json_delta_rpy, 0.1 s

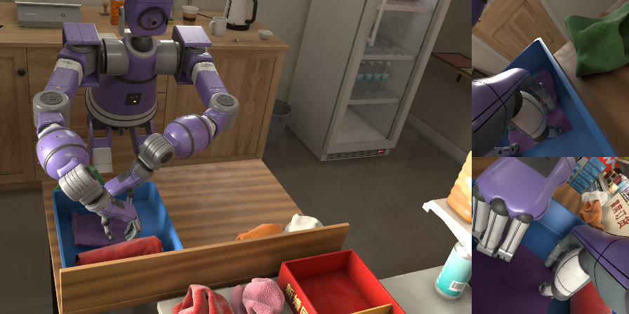R 641 -170 25, 0 0 -100, 1 100 0, 26, tips 15 26 124, 21 67 125, 4 67 126, -13 68 122. L 542 -155 26, 9 0 -100, 0 100 0, 26, tips 15 -26 125, 21 -67 125, 4 -67 125, -13 -68 122. Base. Camera 1634 -404 927, -75 41 -52, 39 91 16

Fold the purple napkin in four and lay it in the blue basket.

{"right": {"position": {"x": 0.0, "y": 0.0, "z": -1.7}}, "left": {"position": {"x": 0.0, "y": 0.0, "z": -1.4}}}
